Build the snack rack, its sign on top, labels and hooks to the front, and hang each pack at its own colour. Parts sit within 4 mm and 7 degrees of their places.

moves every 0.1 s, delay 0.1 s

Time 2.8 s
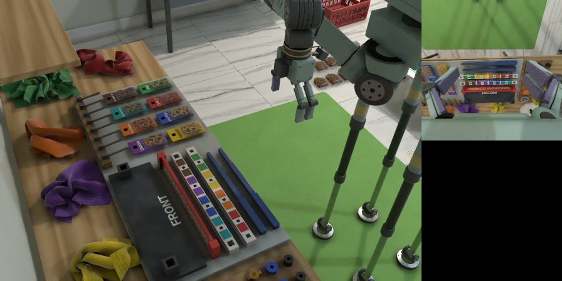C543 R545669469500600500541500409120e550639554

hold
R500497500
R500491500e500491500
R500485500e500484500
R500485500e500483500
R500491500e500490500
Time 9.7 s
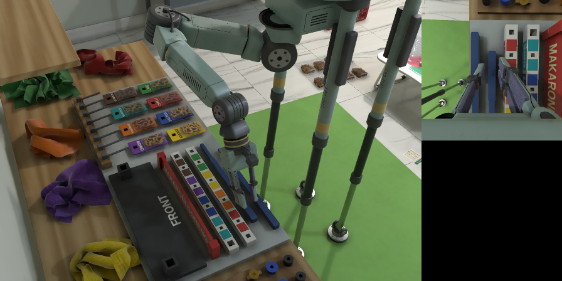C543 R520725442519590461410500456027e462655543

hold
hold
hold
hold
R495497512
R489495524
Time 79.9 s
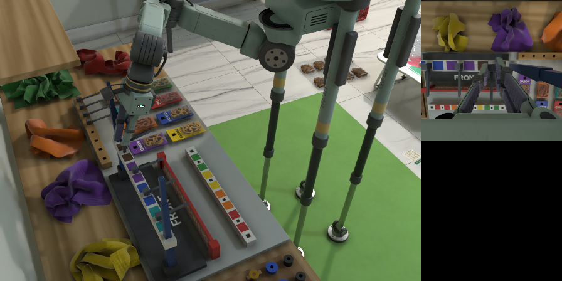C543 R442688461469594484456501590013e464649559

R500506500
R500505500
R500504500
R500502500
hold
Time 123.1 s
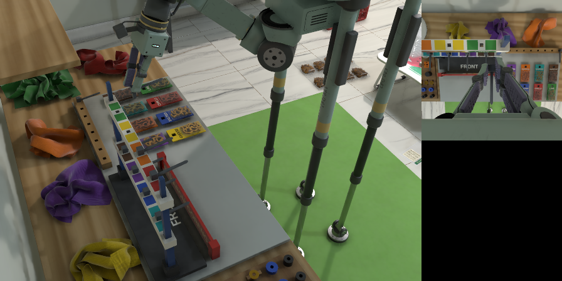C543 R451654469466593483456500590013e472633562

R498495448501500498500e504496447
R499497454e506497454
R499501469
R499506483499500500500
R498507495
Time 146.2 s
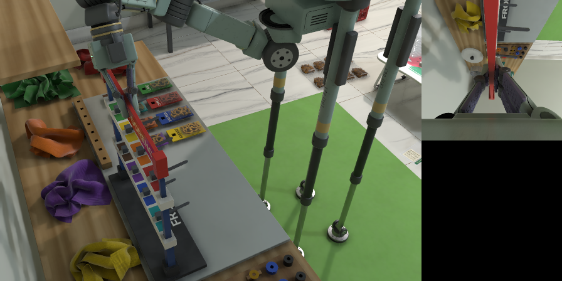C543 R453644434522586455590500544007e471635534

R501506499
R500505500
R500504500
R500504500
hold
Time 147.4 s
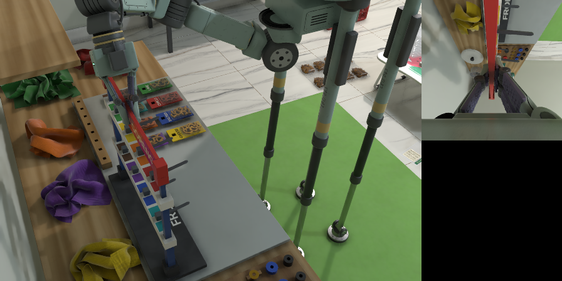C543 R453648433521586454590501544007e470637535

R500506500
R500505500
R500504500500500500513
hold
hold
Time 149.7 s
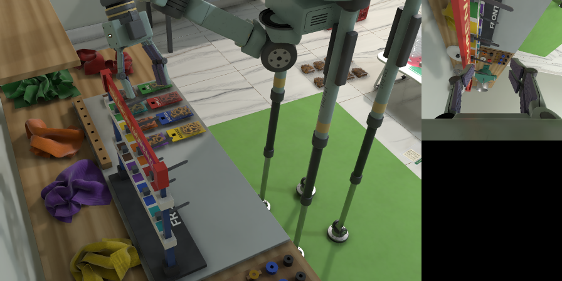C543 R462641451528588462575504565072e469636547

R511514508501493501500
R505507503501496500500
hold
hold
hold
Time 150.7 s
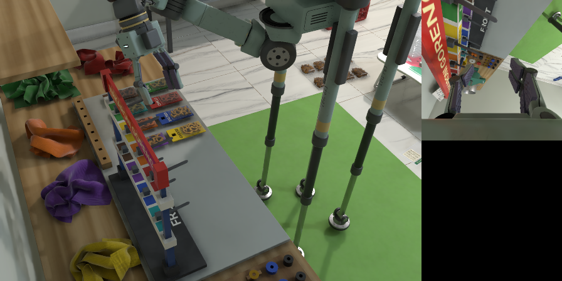C543 R468648458532589467567504574072e467640553

B480469499
R500500501 B477465500
B475463500
B474462500
B476463499
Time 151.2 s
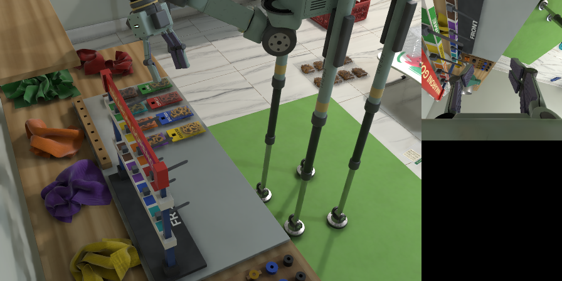C543 R472648481531589467567504574072e471640574

B478466499
B480470500
B483475500
B488482500
B493489500
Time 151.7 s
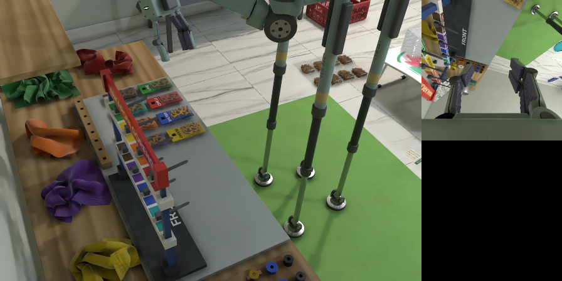C543 R475648501531589466567504574072e474640595

hold
hold
R499504499500498500500 B500500500
R497508501500495501500
R494514502501490502500
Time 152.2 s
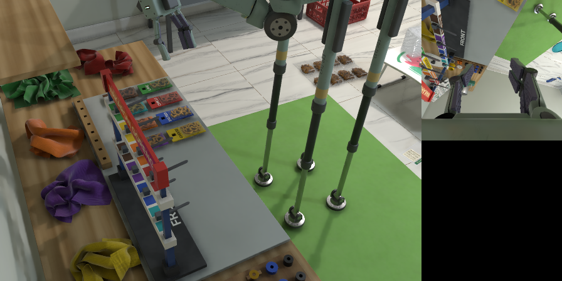C543 R475649502532589467566504575072e474641598

R492520501501486502500
R491527500501483502500
R490530502501482503500
R489534503501482503500
R488538503501482503500e495514495
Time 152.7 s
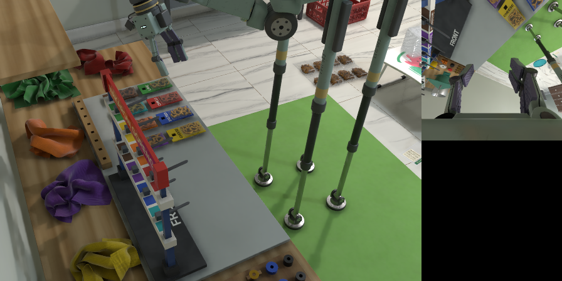C543 R470663503536591479541505591072e472647594

R487542503501483503500e496512497
R487543503501483503500e498507498
R487545504501482503500e498506497
R486544503501482503500
R485544502501483503500e498510493
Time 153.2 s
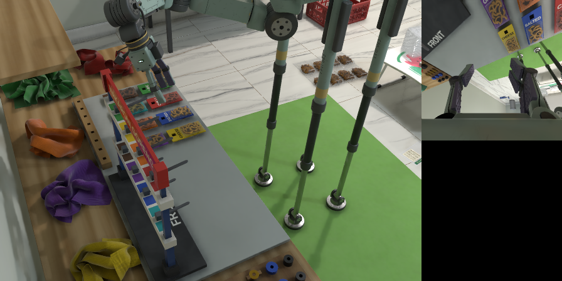C543 R463686505536593493508505600072e470654592

R483545502501482503500e499508491
R482540502501483503500
R482539501501483504500
R481539499501482504500
R481536499501483503500
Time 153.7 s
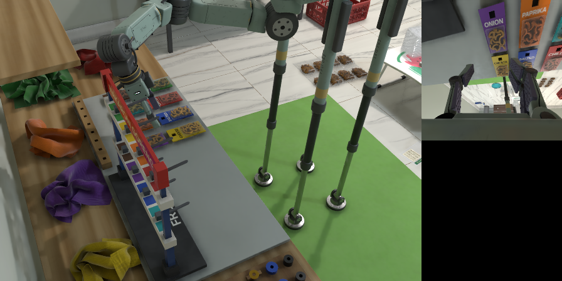C543 R453709506531595506475502597072e469661586

R485532500501486502500
R489528500500490502500
R493520499500495502500
R497515499
R500509499
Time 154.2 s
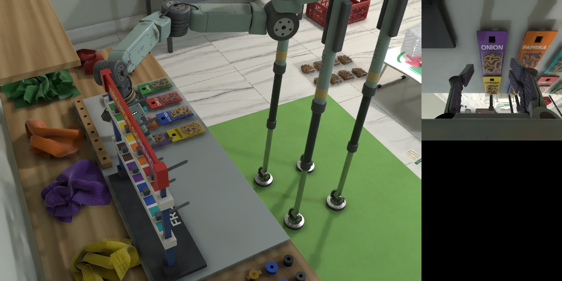C543 R447724506527595513456500590072e469668580

R500505500
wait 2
R500500500
hold
R500501500500499500500
R500504501
R499507502
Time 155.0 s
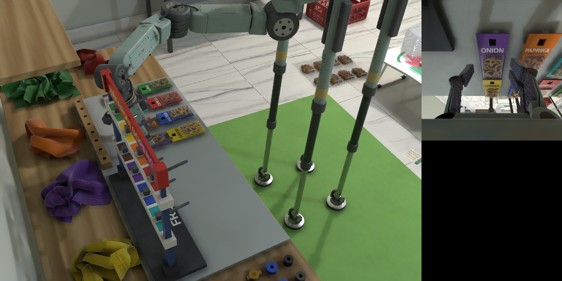C543 R447727506526596513456500590072e468670580

R499512501
R500514500
R501512500
R500507500500500500484
hold
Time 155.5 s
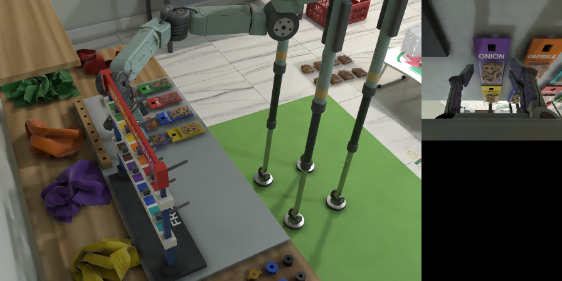C543 R447732506526596513456500590072e468672581

hold
hold
hold
hold
R500496500
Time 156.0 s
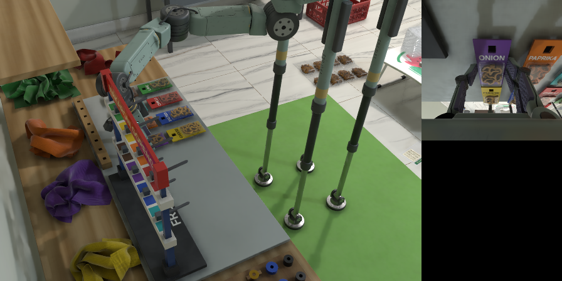C543 R447733506526596513456500590057e468673580

R500492500
R501488498499500502500
R503485496498500505500
R506486492496500509500
R508488488493500513500
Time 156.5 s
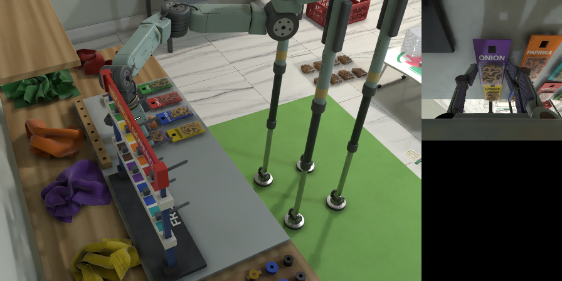C543 R448727505521597511456499590057e468669582

R510489485492500515500
R511490484492501516500
R513490482492500516500
R514490481492500516500
R516490478492500516500
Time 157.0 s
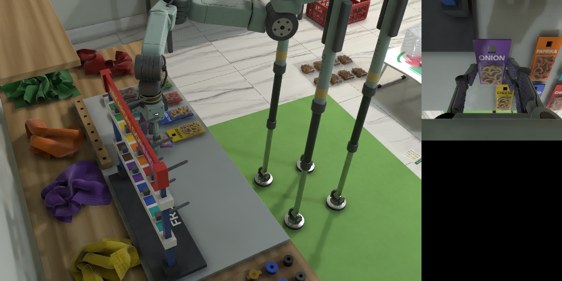C543 R454722496492600497456499590057e468661588

R516491477492500516500
R517492475491500516500
R518492474492500516500
R519492473492499516500
R518492474492500516500
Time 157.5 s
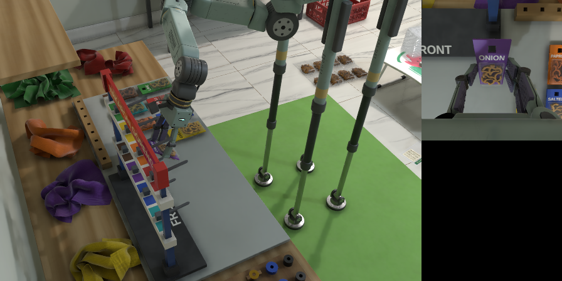C543 R463717483462591482456500590057e471653583

R517491475492500516500
R515491476492500516500e508495476
R513492477492500516500e506504476
R512492478492500516500e505510475
R509491480492500516500e506507477
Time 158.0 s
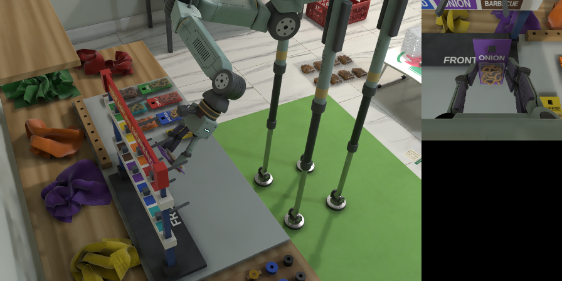C543 R472712469437571469456500590057e475650571

R508490481492500516500
R507490482492500517500
R507489482492500516500
R505490483493500514500
R502492485494500512500
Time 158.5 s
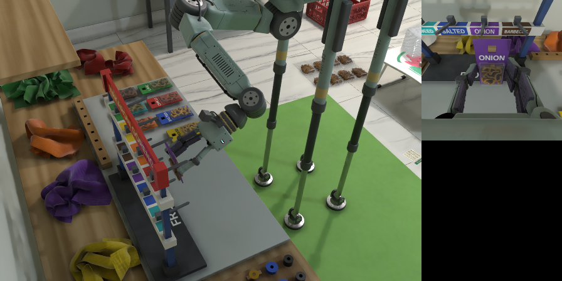C543 R476707459419544461456500590057e480652558

R498496489496500508500
R494500493498500504500
R493501496
R495501498
R497500499
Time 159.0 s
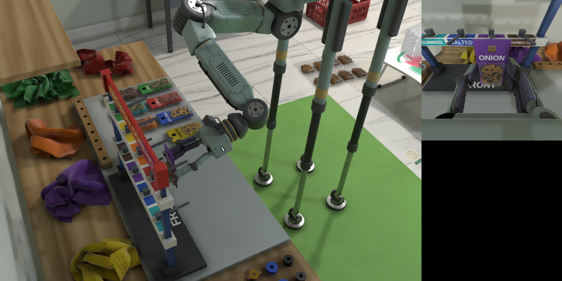C543 R474706454415533459457500590057e483653552

hold
hold
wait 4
R498500498
R494501496
R488502493
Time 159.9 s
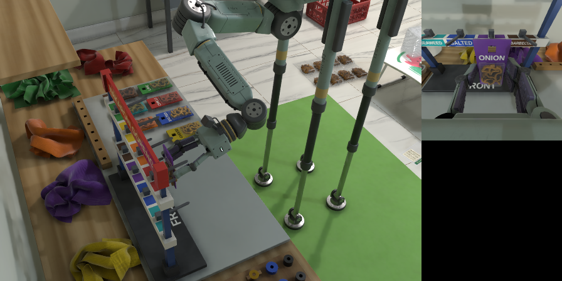C543 R473705454415533459457500590057e483653552

R484503491500499501500
R483504491
R484504492500500500500
R488503495
R492502496
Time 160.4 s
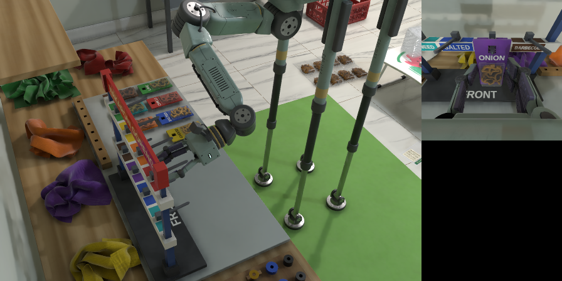C543 R465707449415533459456500590057e482656552

R494502498
R497502499500500500509
Re501497500
hold
hold
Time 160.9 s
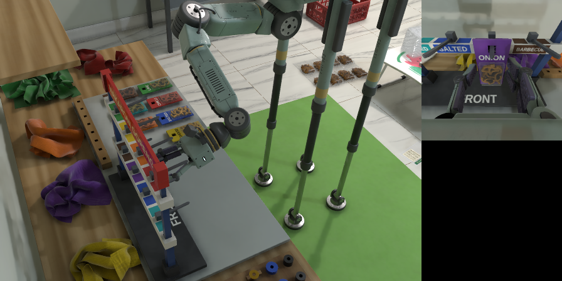C543 R462708448415533459456500590064e482656552

hold
hold
hold
R503499501
R506497503
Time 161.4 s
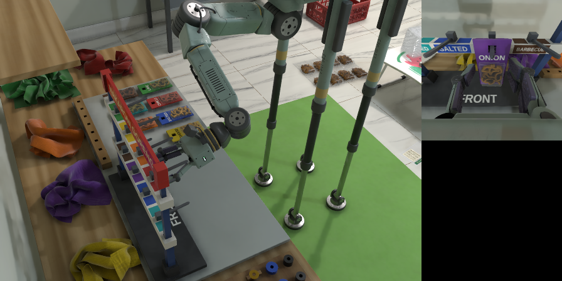C543 R462708448415533459456500590066e482656552

R511495506
R514495510501500498506
R514498517503500494500
R512502523505500490500
R510505528507500486500
